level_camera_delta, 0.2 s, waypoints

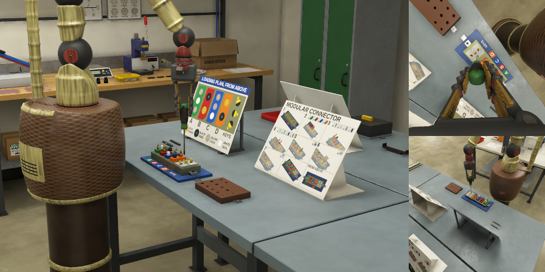R -77 475 2137, 0 100 -1, -99 0 12, 31. Base. Camera 725, 0 26 97, 100 0 0

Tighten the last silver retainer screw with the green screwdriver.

R498506504500429500469 B500500500
